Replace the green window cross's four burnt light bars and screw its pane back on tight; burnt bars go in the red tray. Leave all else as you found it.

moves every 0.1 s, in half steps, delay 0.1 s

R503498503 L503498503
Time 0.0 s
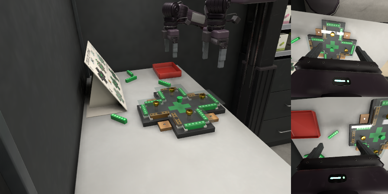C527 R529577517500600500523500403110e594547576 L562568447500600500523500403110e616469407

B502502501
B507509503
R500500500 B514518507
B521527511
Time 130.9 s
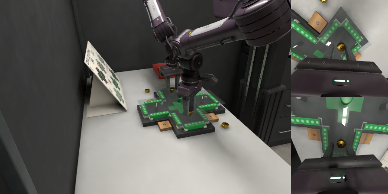C527 R527612482500600499407499463038e505501541 L536612428501600499436500423039e561515364

R520500526 L507498531
R534500522 L521498530
R540500512 L532498524
R538500499 L535498512
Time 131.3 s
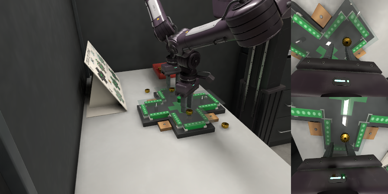C527 R529612487500600500407500464037e508501546 L536612434500600500436500423038e559516368

R529498486 L531498495
R521498473 L527498481
R514498464 L525500475
R509500463 L525500472
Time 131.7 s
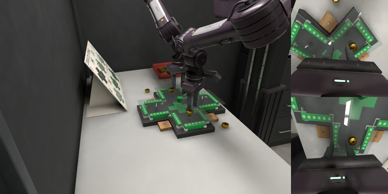C527 R535612485500600500407500464037e507503543 L543612435500600501435501424037e560518367

R502500467 L518500471e509490481
R493500472 L507500471
R482500476499488501500 L497500470499488501500
R475500480499474501500 L487500472499472501500
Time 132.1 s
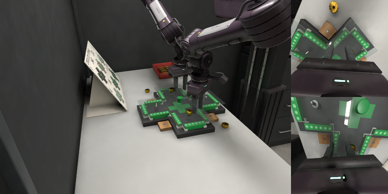C527 R536612479501600500407501462037e505505536 L546612429501600501436501423037e563516363

R467498489499466501500 L480500477500464500500
R467498498500464500500e491478492 L475500480499464499500
R472498510500464500500 L471498493500464500500
R477498523500466500500 L472498507500466500500
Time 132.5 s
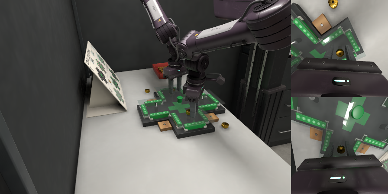C527 R529612477501600500420500440037e503502534 L541612424501600500459500409037e565516360

R485498519499478501500 L481498510499476501500
R496500507499492501500
R500500500501498501500
hold
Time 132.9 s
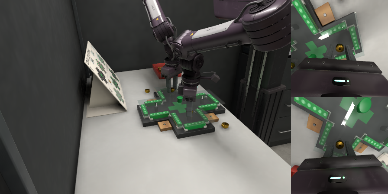C527 R526612480500600499429500430037e503499537 L537612426500600500472500404037e564518362

hold
R503498500500500500463 L501498499500500500463
hold
hold
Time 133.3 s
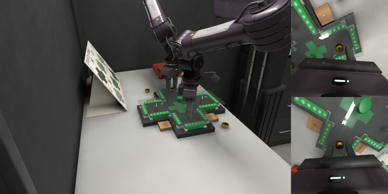C527 R526612480500600500429500429037e503500537 L537612426500600500472500404037e564518362

L503500500
hold
hold
R503498500500504500500 L503500500500504500500
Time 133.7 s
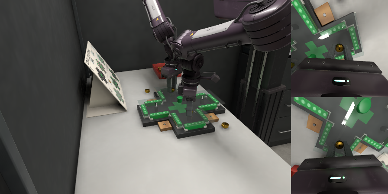C527 R526612480500600500429500429026e503499537 L537612426500600500472500404026e564518362

R503498500500536500500 L503500500500536500500
R503498500500574500500 L503500500500574500500e483476501
R503498500500596500500 L503500500500596500500
R503498500500600500500 L503500500500602500500
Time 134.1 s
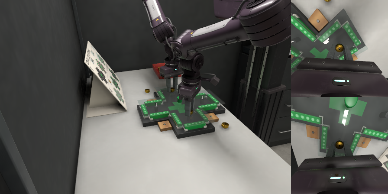C527 R526612480500600500408500460026e504501539 L537612426500600500439500421026e563515362

R503498500500602500500 L503500500500602500500e479468505
R503498500500602500500 L503500500500602500500
R503498500500602500500 L503500500500600500500
R503498500500602500500e507512507 L503500500500600500500
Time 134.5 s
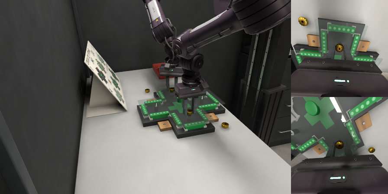C527 R526612480500600500407500536026e507505542 L537612426500600500401500486026e558509364

R503498500500602500500 L503500500500602500500
R503498500500602500500 L503500500500602500500e478466515
R503498500500602500500 L503500500500600500500
R500498500500602500500 L504500498500600500500
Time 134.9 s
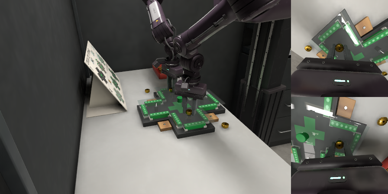C527 R526612480500600500457500590026e509508544 L537612426500600500419500559026e554502366

R503498500500496500500 L503498500500496500500
hold
hold
hold
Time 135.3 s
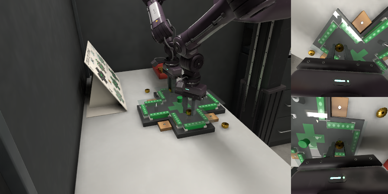C527 R526612480500600500465500594026e510509545 L537612426500600500425500566026e553501367

hold
R504500501500544500500 L501498499500544500500e488480511
R504500501500590500500 L503498500500590500500
R503498500500610500500e507510504 L503498500500608500500
R500498500500464500500 L503498500500464500500
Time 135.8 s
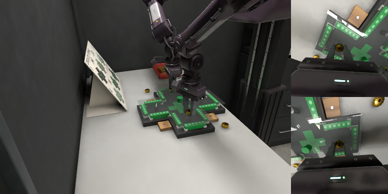C527 R526612480500600500496500600027e511511546 L537612426500600500449500586026e551498369

hold
hold
hold
hold
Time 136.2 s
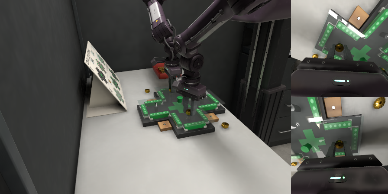C527 R526612480501600500481500598026e511510546 L537612426500600500437500578026e552499368

L503500500500540500500
L503500500500582500500e481470521
L503498500500598500500e487478515
R503498500500500500500 L503498500500488500500e504506496
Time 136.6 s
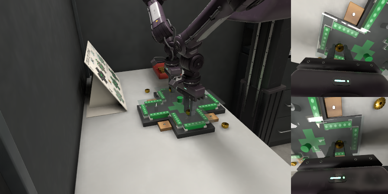C527 R526612480501600500481500598026e510510545 L537612426500600500462500592026e550496370

hold
hold
hold
hold
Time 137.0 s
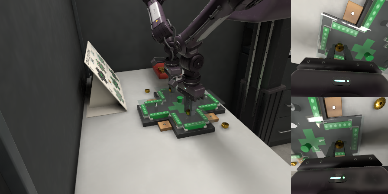C527 R526612480501600500481500598026e511509545 L537612426500600500457500590026e551497369

L500500500500546500500
L500500500500592500500e491486510
L503498500500492500500e501502499
hold
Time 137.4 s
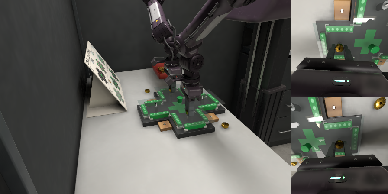C527 R526612480501600500481500598026e510509545 L537612426500600500487500599027e550495370

hold
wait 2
R503498500500500500514 L503498500500500500514
hold
hold
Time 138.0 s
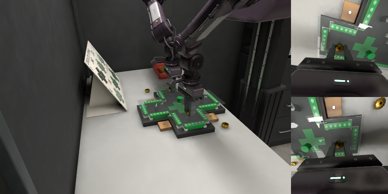C527 R526612480501600500481500598026e511509545 L537612426501600500466500594026e551496370

hold
hold
hold
R501498499
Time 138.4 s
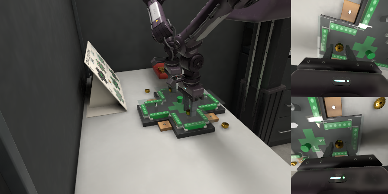C527 R526612480501600500481500598040e511509545 L537612426501600500466500594040e551496370

R499480501500496500500 L505482497500496500500
R492458506500490500504 L512462495500492500504
R470458527500468500500 L538458491500470500500
R443470551500442500500 L573468485500446500500
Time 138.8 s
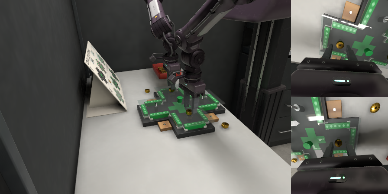C527 R524607481501600500474501597040e511507547 L539607425501600500460500592044e551494368

R426484565500428500500 L592482481499430501500
R420494568500422500500 L599494476499422501500e541522454
R419500570500420500500 L599504476500420500500e546526455
R420502568500420500500 L599510476501422499500e551530457
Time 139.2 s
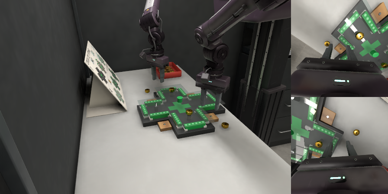C527 R508604496501600500428501569044e516498558 L558604421500600500419500558044e559497358

R438524554500436503500 L574532483500444500500
R460552536500458503500 L542558489500468500500e535550488
R480560520500478500500 L518560495e534552492
R493552505500492500500 L507544498500496500500e524538497
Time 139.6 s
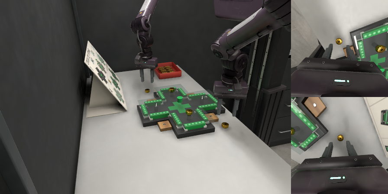C527 R495612507501600500406500534044e518496562 L572613418500600500403500525044e568505351

R501534499 L501528499e509518502
R504518498 L501516499500500500500e503508503
R504506498 L504508498
L503502500
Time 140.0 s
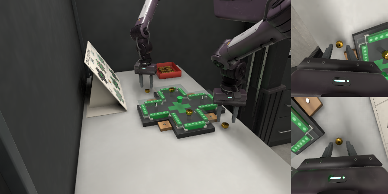C527 R495619507501600500405501532044e516499559 L572618418501600500403501524044e572511351

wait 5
L503500500
hold
hold
R503512500 L501512499
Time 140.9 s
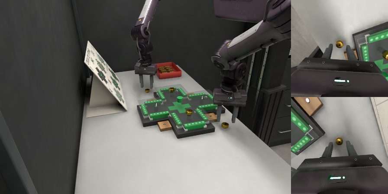C527 R495619507501600500405500532044e516499558 L572619418500600500403500524044e572512352

R504524498 L501524499e513518501
R504528498 L503528500e523528499
R503524497 L504526498e517522499
R504514498 L504516498
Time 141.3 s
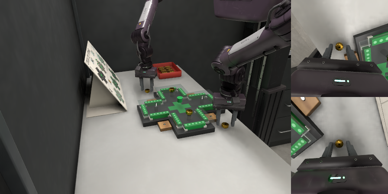C527 R495624507501600500405501533044e515501557 L572624418501600500403501524044e574515352

L503506500
hold
R503498500500500500470 L503498500500500500470
hold
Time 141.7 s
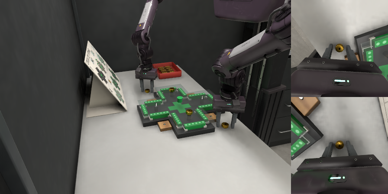C527 R495625507501600500405500532044e515503556 L572625418501600500403500524044e575517352

L501500499
L501500499
hold
hold
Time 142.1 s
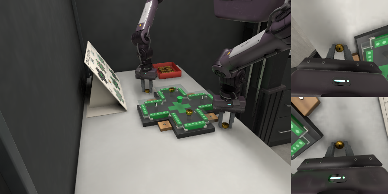C527 R495625507501600500405501532027e515503556 L572625418501600500403501524027e575517352

hold
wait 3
R503474500 L501480499
R501446499 L503458500
R502428491500496500500 L501442501
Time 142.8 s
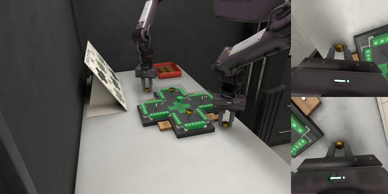C527 R495621507501600500405500533026e516502557 L572622418500600500403500524026e575516351

R507424480500488500500 L500434506500494500500
R511442448500474500500 L493438526500478500500
R514466416500458500500e456500447 L486452549500460500500e458508538
R517484397503448500500 L478474569499444499500e447528560
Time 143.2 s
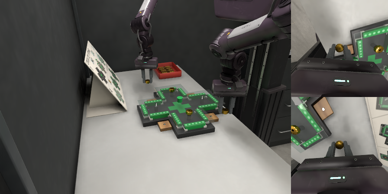C527 R497608498500600500402500518026e516497559 L571609422500600500401500513026e573512351

R517494394501444501500 L473490581500434500500e439526577
R520500394500444500500 L474498586500430500500e428506589
R522498394500446500500 L474498586500430500500e427488593
R522496394499446501500 L475498585500430500500e441488590
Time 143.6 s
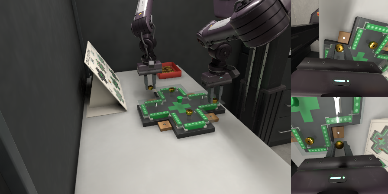C527 R500607475500600501403501476026e505499541 L564607440500600500407501464026e560516367

R521496395499446501500 L476500581500432500500e455490586
R520498400500448500500 L481500566501444501500e468490568
R516500410500454500500 L486500549501458501500e477486552
R512500441500472500500 L493502526500476500500e487490529
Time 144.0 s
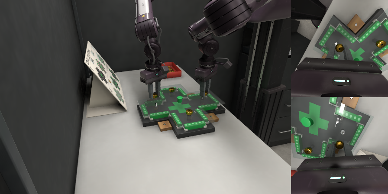C527 R504607453500600501420500440026e499501519 L559607456500600500432500427026e549514386

R507502474500488500500 L499502510500490500500e496496510
R504506493 L503504503
R503504500497498500500 L503504503
R503502500
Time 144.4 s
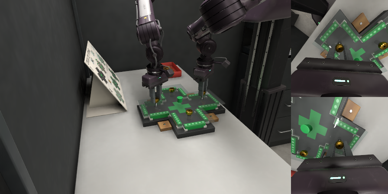C527 R505608447500600501426500432026e499502511 L558608458500600500438500421026e548513391

R503500500500500500500 L501500499
hold
hold
R501500499 L503502497
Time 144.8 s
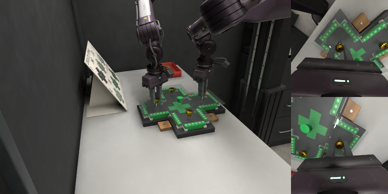C527 R505608447500600500427500432026e499502511 L558608458500600500438500421026e548513391

R503504500 L504504498
R503508500 L503508500
R503510500 L503510500
R503510500 L503510500
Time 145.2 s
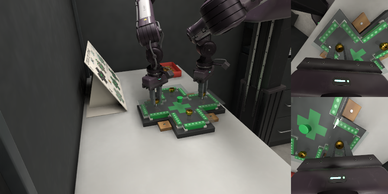C527 R504610447500600500426500432026e499503511 L558610458500600500438500422026e548514391

R503508500500508500500 L503508500501508501500
R503504500500546500500 L503504500501546501500
R503500500500586500500 L500500500500586500500e481466515
R503500500500606500500 L501500501500604500500
